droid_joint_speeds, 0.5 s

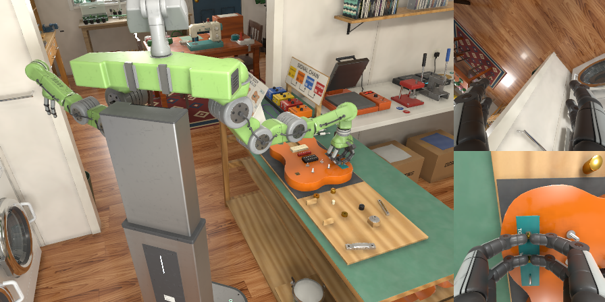R joints 39 33 39 19 143 112 -24, 525 -554 64, -1 -1 -100, -62 78 0, 3, tips 19 -10 131, 18 9 131, -18 9 130, -18 -10 131. L joints 77 37 49 37 163 123 62, 331 791 305, 49 23 -84, -87 19 -45, 126, tips 18 74 147, 18 -74 147, -18 -74 147, -18 74 147. Torso joints 792. Base. Camera -885 -552 966, 79 31 -52, 33 -94 -5

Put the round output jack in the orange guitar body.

[0.00, -0.01, 0.01, 0.00, 0.00, 0.00, 0.00, 0.88, 0.000, -0.009, 0.000, 0.000, 0.013, 0.000, 0.000, 0.011, 0.000, 0.000, -0.011, 0.000, 0.00, 0.00, 0.00, 0.00, 0.00, 0.00, 0.00, 0.00, 0.000, 0.000, 0.000, 0.000, 0.000, 0.000, 0.000, 0.000, 0.000, 0.000, 0.000, 0.000, 0.000, 0.000, 0.000, 0.000]
